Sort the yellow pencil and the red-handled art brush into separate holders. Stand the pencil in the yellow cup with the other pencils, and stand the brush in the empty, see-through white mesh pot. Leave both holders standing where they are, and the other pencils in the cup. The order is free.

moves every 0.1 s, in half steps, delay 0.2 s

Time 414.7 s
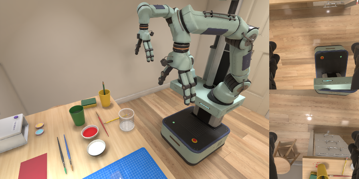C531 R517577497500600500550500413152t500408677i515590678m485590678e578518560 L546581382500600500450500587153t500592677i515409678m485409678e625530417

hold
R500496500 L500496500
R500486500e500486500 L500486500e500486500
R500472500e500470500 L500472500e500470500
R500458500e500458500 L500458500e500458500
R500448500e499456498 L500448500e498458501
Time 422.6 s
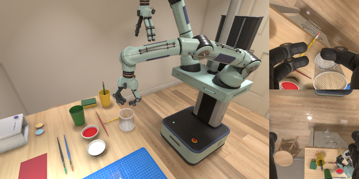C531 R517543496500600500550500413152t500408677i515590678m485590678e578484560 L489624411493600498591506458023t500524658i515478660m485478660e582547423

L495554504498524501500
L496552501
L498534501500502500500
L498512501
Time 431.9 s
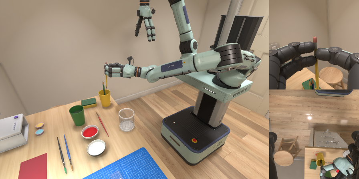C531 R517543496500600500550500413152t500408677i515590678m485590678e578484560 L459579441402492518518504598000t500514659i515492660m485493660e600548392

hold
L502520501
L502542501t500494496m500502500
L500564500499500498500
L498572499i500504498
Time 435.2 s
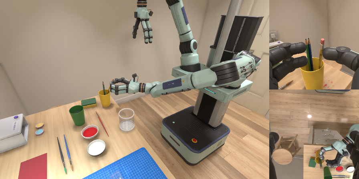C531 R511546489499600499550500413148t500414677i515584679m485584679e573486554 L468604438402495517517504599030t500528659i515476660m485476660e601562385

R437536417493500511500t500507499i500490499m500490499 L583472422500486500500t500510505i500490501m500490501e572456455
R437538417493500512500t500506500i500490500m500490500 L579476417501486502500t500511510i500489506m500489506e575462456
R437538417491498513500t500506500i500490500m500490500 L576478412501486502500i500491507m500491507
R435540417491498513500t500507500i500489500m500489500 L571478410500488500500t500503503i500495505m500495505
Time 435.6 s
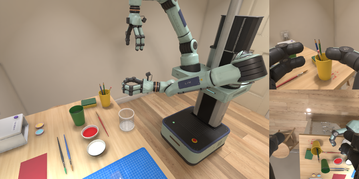C531 R496555469493600495550500413120t500427676i515569678m485569678e560495536 L489597423400495508507504600047t500537662i515468661m485467661e620551373

R436542419491500513500t500508500i500489500m500489500 L568480408500488500500t500499498
R438544421491500513500t500508500i500489500m500489500 L568480406501490502500t500500498
R438546421490500516500t500508500i500489500m500489500 L565482405501490502500t500499498
R438548421488498516500t500509500i500488495m500488495 L565482403500492500500t500499499
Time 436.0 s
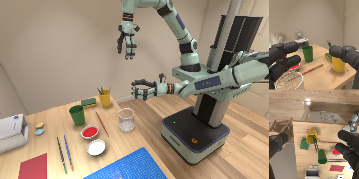C531 R483563452485598491550499413098t500435677i515556678m485556678e552505523 L504593404400495499499504600058t500541666i515461667m485460667e637544366

R441550422488498516500t500509500i500488489m500488489 L563484404500492500500t500499500e580466488
R441554424489500518500t500509500i500489485m500489485 L562484402500492500500e577468493
R441556424489500518500t500509497i500490487m500490487 L560486402500494500500e574472496
R442558426487500519500t500510493i500491493m500491493 L560484402500494500500
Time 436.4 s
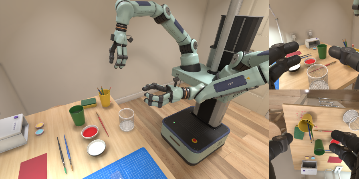C531 R472572438477596485551499414075t500445677i515542673m485542673e548514514 L516590386400495493493504600058t500540665i515461667m485460667e650539363

R442562428487498519500t500510488i500490497m500490497 L558486401501494502500
R446566431487498521500t500510485i500490499m500490499 L558484401499494502500
R448572432486500521500t500510489i500489499m500489499 L557486399498494501500
R451576434486500521500t500509494i500489500m500489500 L558486401500496500500
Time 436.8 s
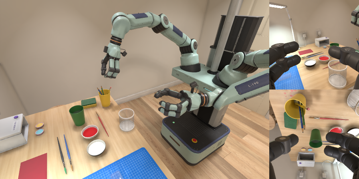C531 R461584422466591478551498414049t500458670i515530661m485530661e544528503 L529587366401495489489503599058t500540666i515461667m485460667e666533363

R452580439486500523500t500507498i500495500m500495500 L557486399500496500500
R456586444486498523500t500506500i500495500m500495500 L557488399500496500500e545492505
R462592451486498521500t500505501 L557488399e539496505
R464598459487500521500t500507500i500497500m500497500 L554486402500496500500
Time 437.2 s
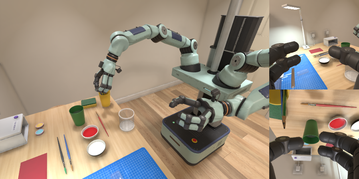C531 R449602407452582469552498414025t500470658i515518660m485518660e541544494 L543583342401495485485504599058t500540666i515461667m485460667e681531364

R472604464489500518500t500506500 L546490417
R479604473490498516500t500506500 L533492438
R488590487t500505500 L517496468
R492568494t500505500 L505498488
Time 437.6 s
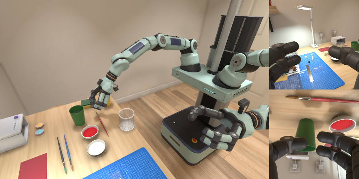C531 R443623398443573463552498415014t500478659i515515660m485515660e540558490 L554581323401495483483504599058t500540666i515461667m485460667e687531365

R497534497t500502499i500498500m500498500
R500514500t500501500i500500501m500500501
Rt500502500i500501500m500501500 L501500502
Ri500501500m500501500
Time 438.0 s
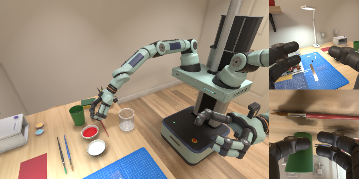C531 R441635397441571461553498415009t500482658i515514660m485514660e540565488 L555581321402495483483504599058t500540666i515461667m485460667e687531365

Rt500501500
R499504502
R497512503498500499500
R497518503
